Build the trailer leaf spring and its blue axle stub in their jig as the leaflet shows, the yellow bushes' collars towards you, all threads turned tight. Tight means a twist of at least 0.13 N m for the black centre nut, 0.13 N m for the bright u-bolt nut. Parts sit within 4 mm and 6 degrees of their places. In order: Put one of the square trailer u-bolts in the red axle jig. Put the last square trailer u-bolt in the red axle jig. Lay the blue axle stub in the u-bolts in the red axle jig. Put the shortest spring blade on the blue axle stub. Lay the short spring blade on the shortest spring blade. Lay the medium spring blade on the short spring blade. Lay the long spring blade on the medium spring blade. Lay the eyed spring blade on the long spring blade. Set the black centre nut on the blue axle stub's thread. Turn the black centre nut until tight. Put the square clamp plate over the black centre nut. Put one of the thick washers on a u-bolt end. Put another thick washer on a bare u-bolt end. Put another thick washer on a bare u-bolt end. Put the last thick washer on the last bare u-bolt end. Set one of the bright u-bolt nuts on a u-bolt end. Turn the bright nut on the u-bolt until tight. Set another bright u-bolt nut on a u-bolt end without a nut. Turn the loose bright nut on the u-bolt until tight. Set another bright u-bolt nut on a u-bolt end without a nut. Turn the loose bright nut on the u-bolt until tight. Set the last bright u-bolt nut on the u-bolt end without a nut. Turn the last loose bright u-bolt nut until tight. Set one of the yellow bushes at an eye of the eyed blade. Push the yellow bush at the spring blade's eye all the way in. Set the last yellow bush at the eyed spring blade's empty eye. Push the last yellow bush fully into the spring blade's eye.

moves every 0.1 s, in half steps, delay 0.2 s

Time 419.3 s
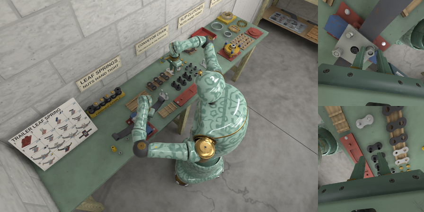C558 R526761482499600498441501581031e585726520 L481790401500600501599500486029e480736327

hold
hold
L498500498500550500471
L498500498500598500500
L500500500500620500500
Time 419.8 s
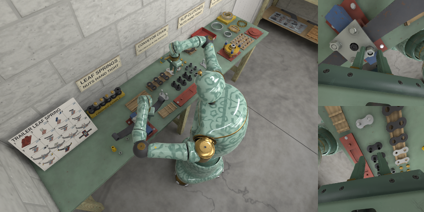C558 R526761482499600498441501581031e585726520 L481790401500600501599500488029e480736327

L500500500500622500500
L500500500500622500500
L500500500500622500500
L500500500500620502500
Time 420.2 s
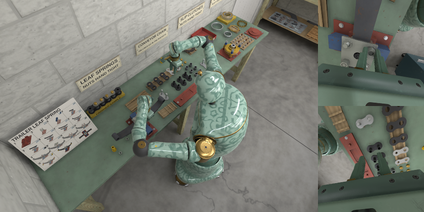C558 R526761482499600498441501581031e585726520 L481790401501600501556501417018e480730327

L500500500500620502500
L500500500500622500500
L500500500500622500500
L500500498500620500500
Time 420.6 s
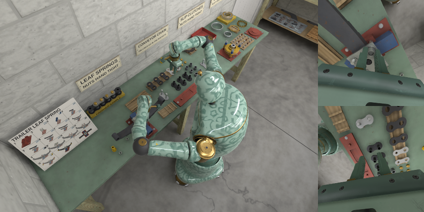C558 R526761482499600498441501581031e585726520 L481790401500600501473501404018e481726328

L502500498502620500500
L500500500500622500500
L500500500500622500500
L500500500500622500500
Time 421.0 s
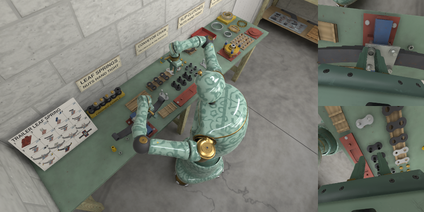C558 R526761482499600498441501581031e585726520 L481791401500600501409501459018e482722328

L500500500500620502500
L500500500500620502500
L500500500500622500500
L500500500500622500500
